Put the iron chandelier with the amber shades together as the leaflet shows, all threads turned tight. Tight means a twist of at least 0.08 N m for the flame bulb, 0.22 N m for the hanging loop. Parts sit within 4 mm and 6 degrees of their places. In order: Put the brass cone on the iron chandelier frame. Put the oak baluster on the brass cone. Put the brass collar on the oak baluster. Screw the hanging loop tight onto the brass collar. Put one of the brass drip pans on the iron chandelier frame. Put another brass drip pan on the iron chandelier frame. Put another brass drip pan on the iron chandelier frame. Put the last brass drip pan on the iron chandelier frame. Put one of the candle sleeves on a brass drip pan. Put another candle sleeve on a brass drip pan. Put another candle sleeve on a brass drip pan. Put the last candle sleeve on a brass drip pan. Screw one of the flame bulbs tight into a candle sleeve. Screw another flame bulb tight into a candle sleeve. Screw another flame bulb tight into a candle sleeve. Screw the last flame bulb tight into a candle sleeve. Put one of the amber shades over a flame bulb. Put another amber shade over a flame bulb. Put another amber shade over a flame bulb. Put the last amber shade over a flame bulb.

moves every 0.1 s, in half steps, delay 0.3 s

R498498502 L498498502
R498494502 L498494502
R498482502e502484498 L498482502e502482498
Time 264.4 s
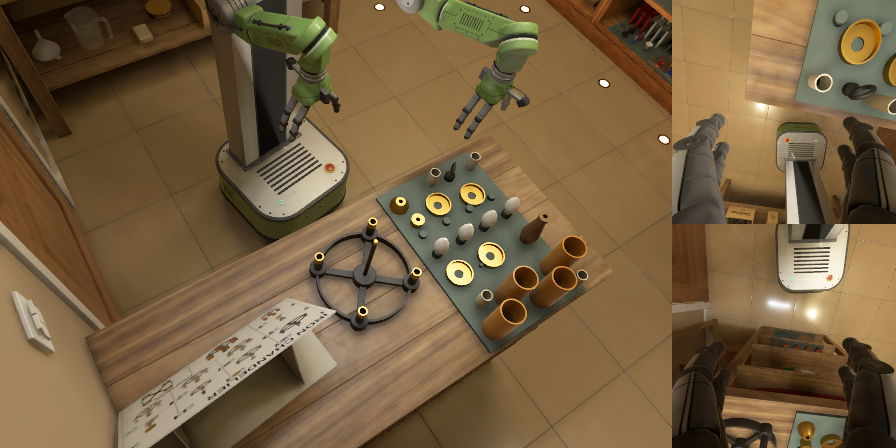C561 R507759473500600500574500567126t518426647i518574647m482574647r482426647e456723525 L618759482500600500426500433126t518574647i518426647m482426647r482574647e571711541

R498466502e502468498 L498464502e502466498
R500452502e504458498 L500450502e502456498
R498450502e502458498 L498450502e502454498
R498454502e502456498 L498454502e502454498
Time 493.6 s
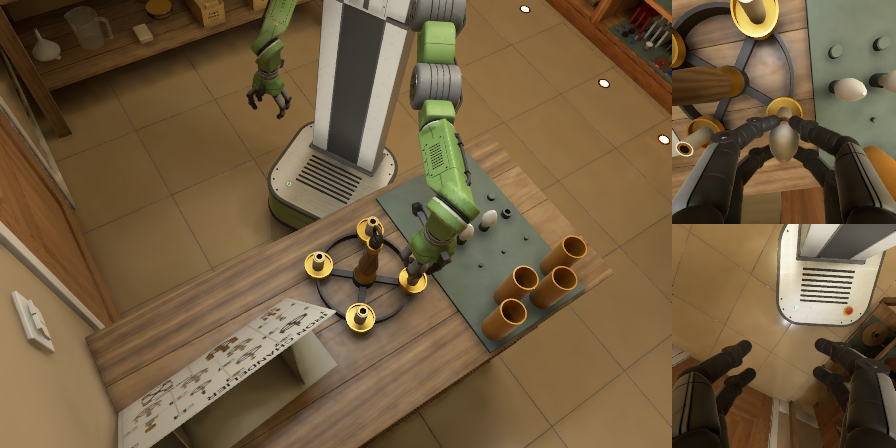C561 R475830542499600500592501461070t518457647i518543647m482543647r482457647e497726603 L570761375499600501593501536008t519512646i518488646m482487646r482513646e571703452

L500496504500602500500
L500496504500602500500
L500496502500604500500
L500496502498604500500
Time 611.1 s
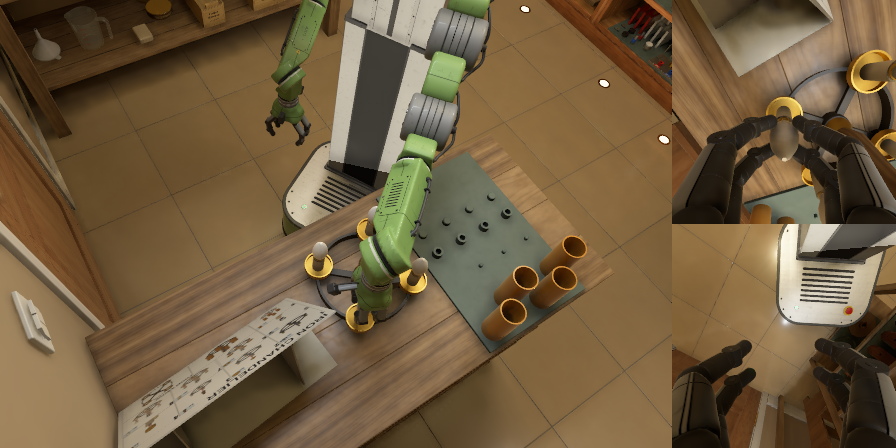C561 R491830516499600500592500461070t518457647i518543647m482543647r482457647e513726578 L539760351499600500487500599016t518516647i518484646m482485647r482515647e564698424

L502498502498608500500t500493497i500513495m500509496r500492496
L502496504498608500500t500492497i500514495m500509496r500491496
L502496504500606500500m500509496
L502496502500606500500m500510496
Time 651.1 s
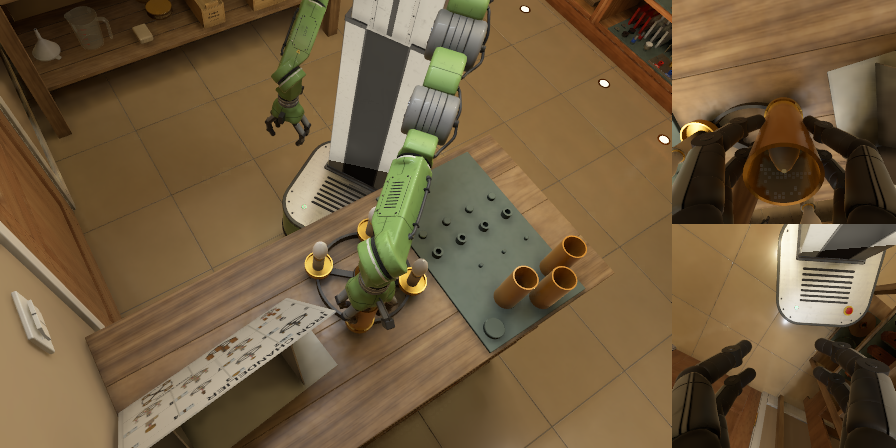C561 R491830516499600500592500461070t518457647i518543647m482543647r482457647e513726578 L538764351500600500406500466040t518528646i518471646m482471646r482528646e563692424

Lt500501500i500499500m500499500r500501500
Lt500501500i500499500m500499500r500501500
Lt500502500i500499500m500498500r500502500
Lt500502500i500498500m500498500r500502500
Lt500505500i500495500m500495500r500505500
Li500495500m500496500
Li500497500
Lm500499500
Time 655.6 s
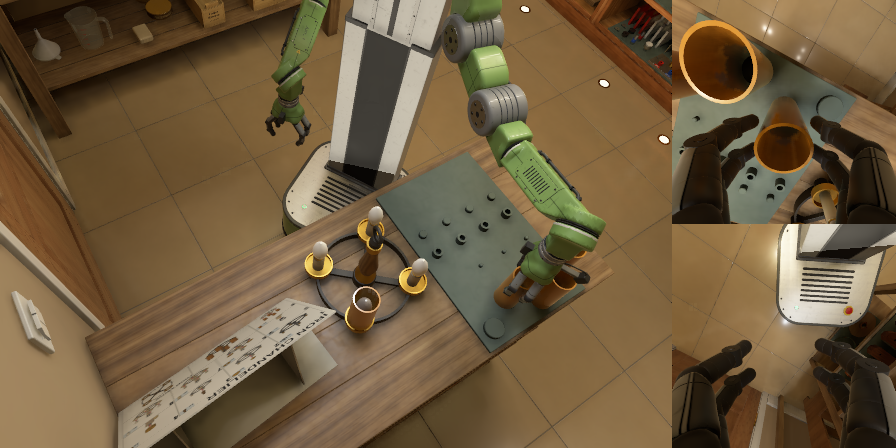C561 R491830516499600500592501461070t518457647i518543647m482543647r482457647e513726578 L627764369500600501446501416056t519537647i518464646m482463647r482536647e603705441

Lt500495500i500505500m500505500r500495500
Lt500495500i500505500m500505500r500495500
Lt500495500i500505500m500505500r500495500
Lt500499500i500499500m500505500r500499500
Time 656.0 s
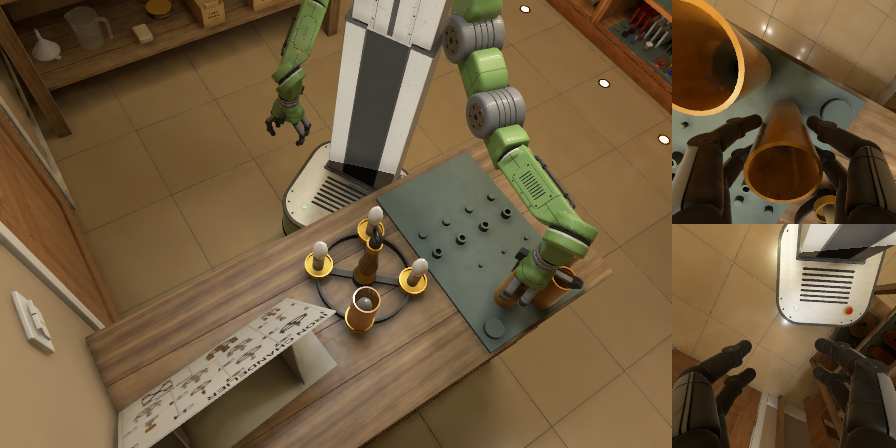C561 R491830516499600500592501461070t518457647i518543647m482543647r482457647e513726578 L627769368500600500446500416048t519532647i518468646m482468647r482532647e603708442

Lt500497499i500505499m500505499r500495499
Lt500492498i500512497m500511497r500489497
Lt500488496i500518495m500517495r500482495
Lt500488497m500517495
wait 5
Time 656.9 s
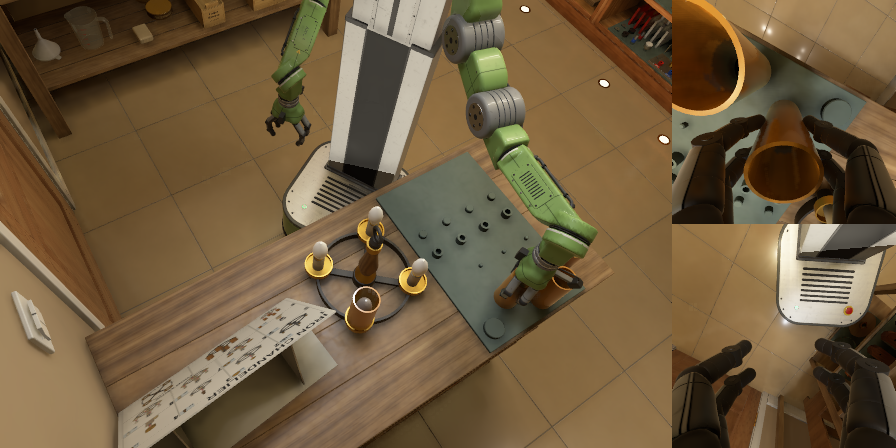C561 R491830516499600500592501461070t518457647i518543647m482543647r482457647e513726578 L627769369500600500446500416040t519527646i518472646m482472646r482528646e603708442

L496472502
L492446498
L472428483
L447420467
L429424458
L417436456
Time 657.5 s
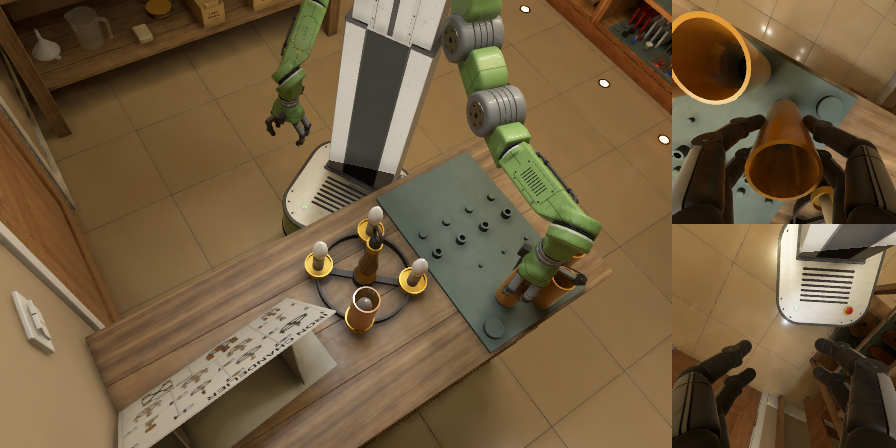C561 R492830516499600500592501461070t518457647i518543647m482543647r482457647e513726578 L627764368500600500446500416039t519527646i518472646m482472646r482527646e603707442

L409446458
L403450464
L399452473
L397454481
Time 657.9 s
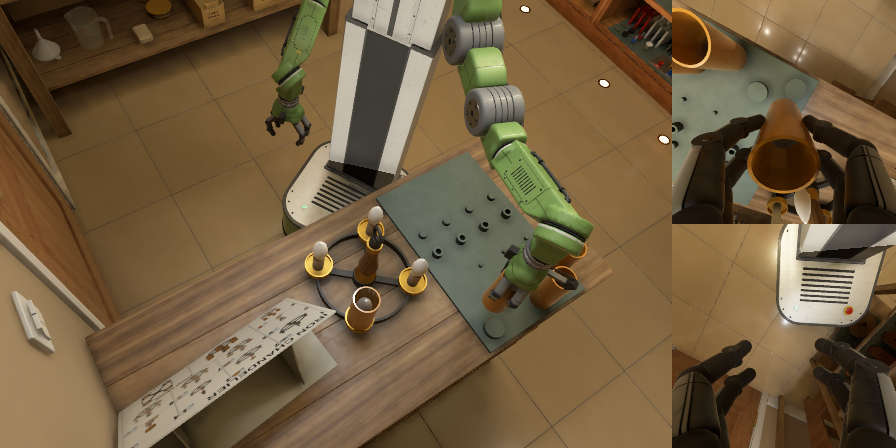C561 R491830516499600500592501461070t518457647i518543647m482543647r482457647e513726578 L611748358500600500446500416039t519527646i518472646m482472646r482527646e598698434

L396458489
L394460495
L394462503
L394462509
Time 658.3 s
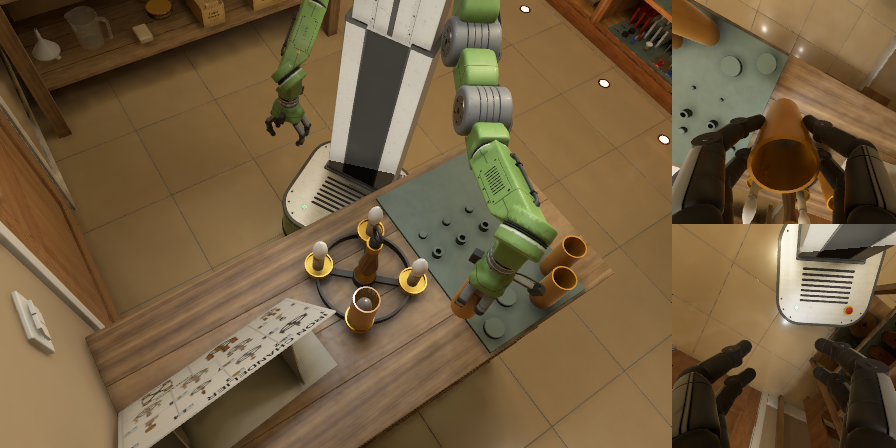C561 R491830516499600500592501461070t518457647i518543647m482543647r482457647e513726578 L589738352500600500446500416039t519527646i518472646m482472646r482527646e589692428

L392464519
L395464525
L397468535
L399470541
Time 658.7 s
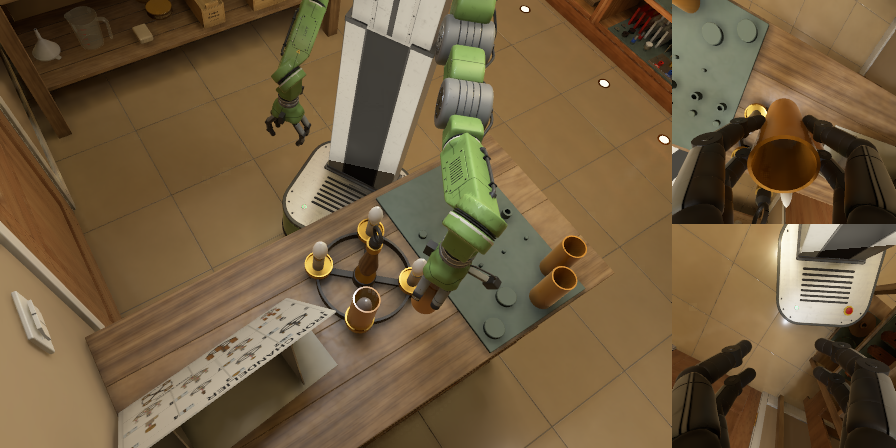C561 R491830516499600500592501461070t518457647i518543647m482543647r482457647e513726578 L566731352501600500446500416039t519527646i518472646m482472646r482527646e578687426

L401476551
Re500500500 L403478556e457480529
Re500500500 L408484564e461478537
L412490570e465490539
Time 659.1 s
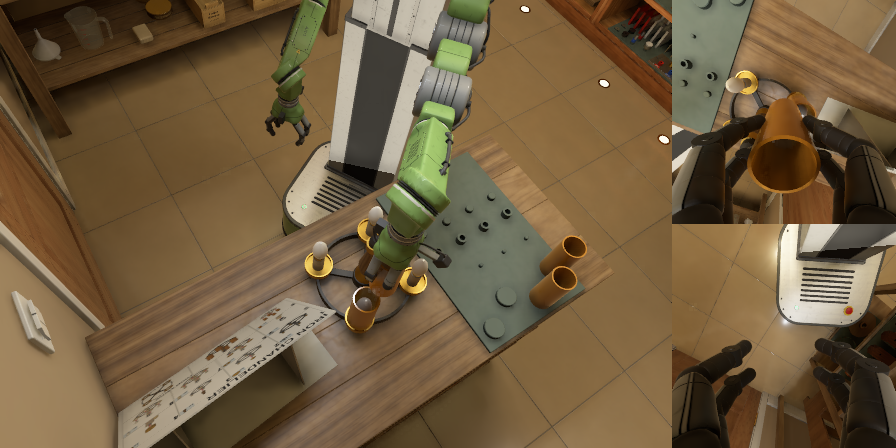C561 R491830516499600500592501461070t518457647i518543647m482543647r482457647e513726578 L543725359500600500446500416039t519527646i518472646m482472646r482527646e567684429

Re500500496 L422508576e471502545
L432524574e477514543
L455538555e487524534
Re498502500 L477540531e494530518
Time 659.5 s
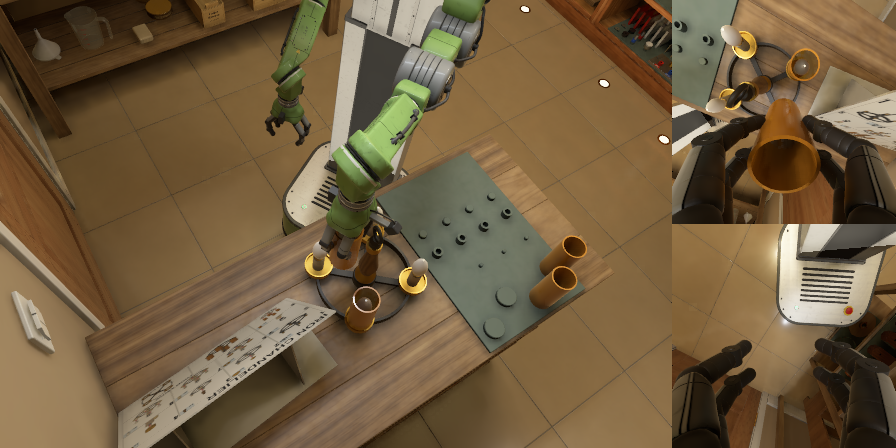C561 R491830516499600500592500461070t518457647i518543647m482543647r482457647e513726578 L523722373500600499446500416039t519527646i518472646m482472646r482527646e559682437

L492526512
hold
hold
L504498502
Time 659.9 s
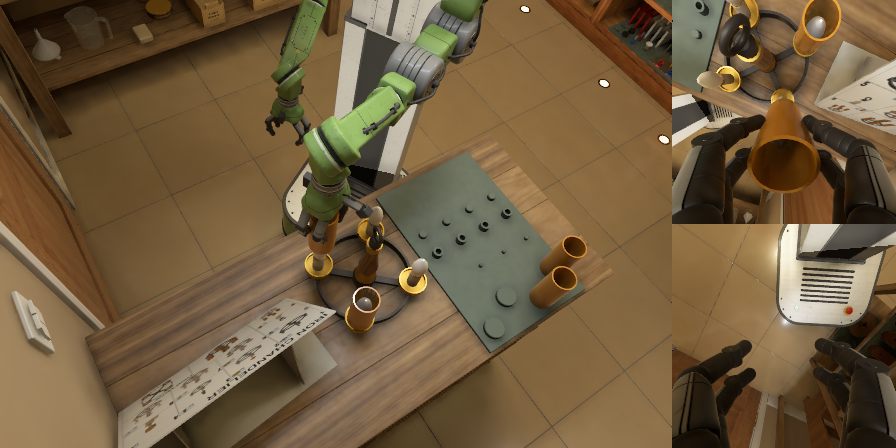C561 R491830516499600500592500461070t518457647i518543647m482543647r482457647e513726578 L514730383500600500445500416039t519527646i518472646m482472646r482527646e556686445

L504500504
L504514504500498502500
L506534504i501516496m501516496r501484495
L506556504i501516496m501516496r501484495
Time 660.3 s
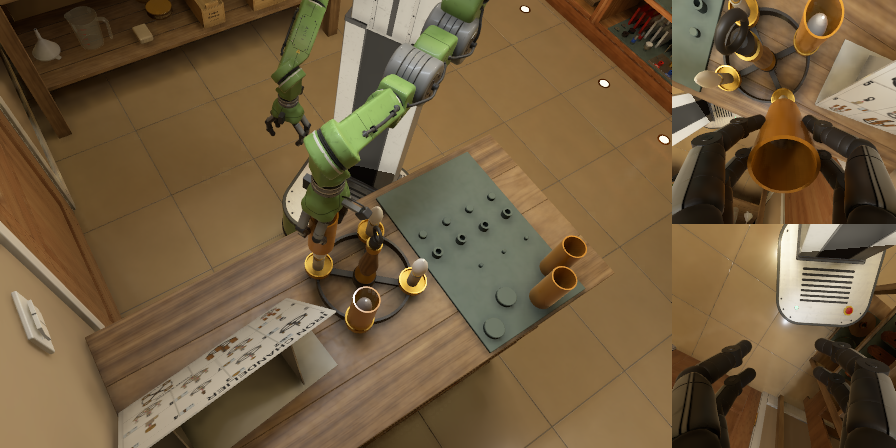C561 R491830516500600500592500461070t518457647i518543647m482543647r482457647e513726578 L515731383500600500446500416039t519527646i518472646m482472646r482527646e556688445

L504570502i501516496m501516496r501484495
L502574502t499489497i501516496m501516496r501484496
L502572502i501516496m501516496r501484496
L502562502500500502500i501516496m501516496r501484496
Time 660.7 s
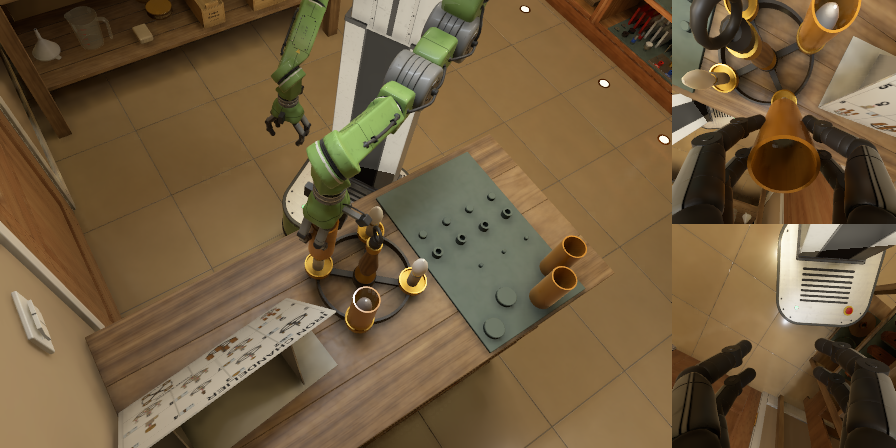C561 R491830516500600500592500461070t518457647i518543647m482543647r482457647e513726578 L515740383500600500446500416039t519527646i518472646m482472646r482527646e557693446

L502546502i501516496m501516496r501484496
L502524502i502516496m502516496r502484496
Li502516496m502516496r502484495
Li502516496m502516496r502484495
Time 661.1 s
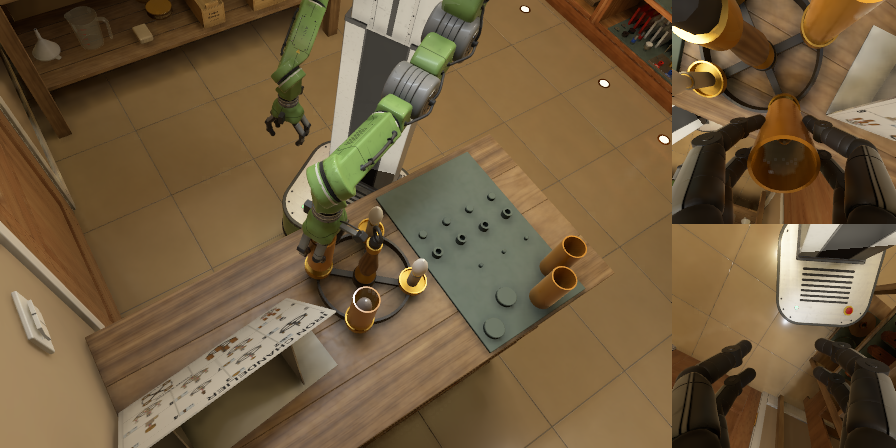C561 R491830516500600500592500461070t518457647i518543647m482543647r482457647e513726578 L515755383499600501446500416039t519527646i518472646m482472646r482527646e557701447

Li502516496m502516496r502484495
Li502516496m502516496r502484496
Li502516496m502516496r502484496
L502500502i502516496m502516496r502484496
Li502516496m502516496r502484496
Li502516496m502516496r502484496
Li502516496m502516496r502484495
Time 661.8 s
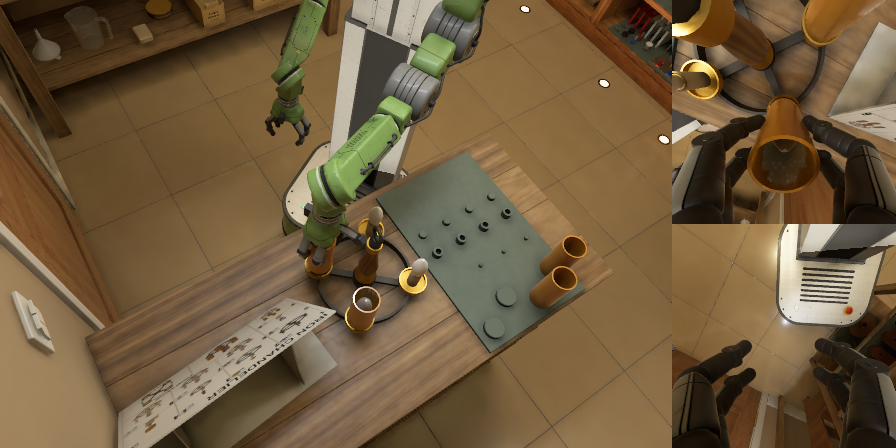C561 R491830516500600500592500461070t518457647i518543647m482543647r482457647e513726578 L515757383499600501446500416039t519527646i518472646m482472646r482527646e558702447

Li502516496m502516496r502484495
Li502516496m502516496r502484495
L502500502i502516496m502516496r502484496
L500504502i502516496m502516496r502484496
L500506502i502516496m502516496r502484496
L500506502i502516495m502516495r502484495
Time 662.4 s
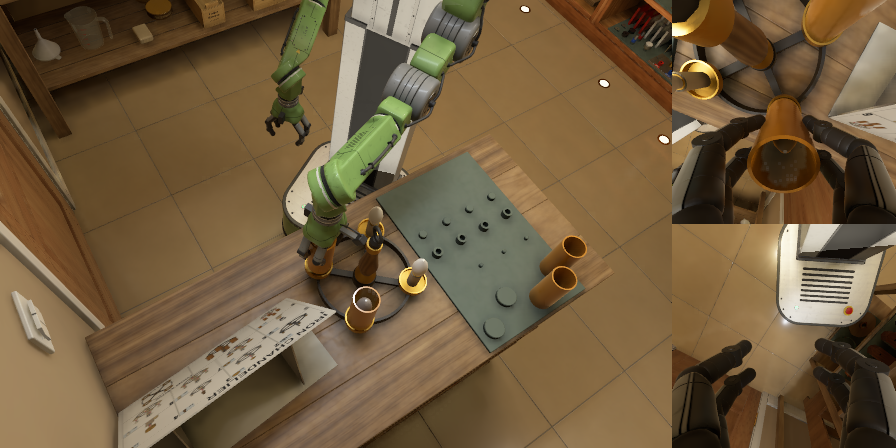C561 R491830516500600500592500461070t518457647i518543647m482543647r482457647e513726578 L515757383499600501446500416039t519527646i518472646m482472646r482527646e558703447

L500506502i502516495m502516495r502484495
L502508502i502516496m502516495r502484495
L502508502i502516496m502516496r502484495
L502506502i502516496m502516496r502484495
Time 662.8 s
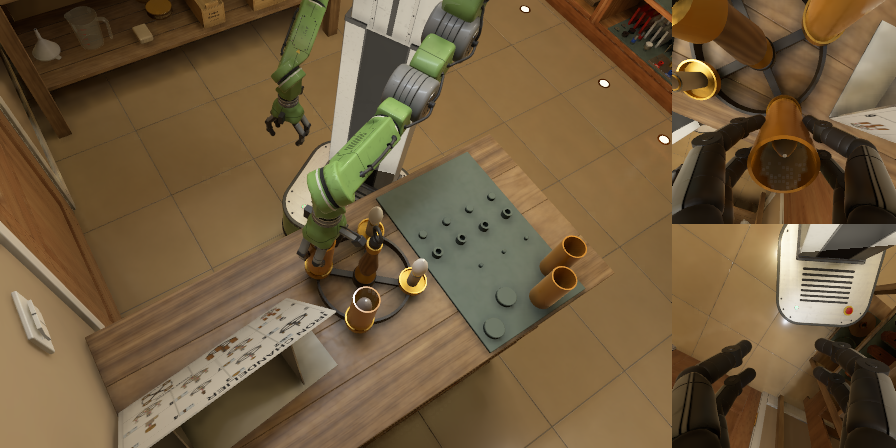C561 R491830516500600500592500461070t518457647i518543647m482543647r482457647e513726578 L515759383499600500446500416039t519527646i518472646m482472646r482527646e558703447

L500504502i502516496m502516496r502484495
L500502502498500498500i502516496m502516496r502484496
L502498502i502516496m502516496r502484496
L502496502500500500500i502516496m502516496r502484496
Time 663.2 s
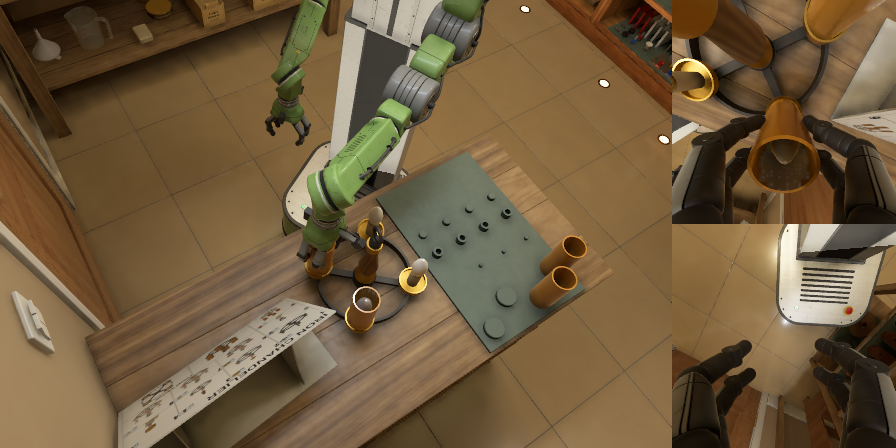C561 R491830516500600500592500461070t518457647i518543647m482543647r482457647e513726578 L515761383499600501446500416039t519527646i518472646m482472646r482527646e558704447

Li502516496m502516495r502484495
L502500502t499493498i502511497m502511497r502489497
Lt500498499i500503499m500503499r500497499
Lt500501500i500499500m500499500r500501500
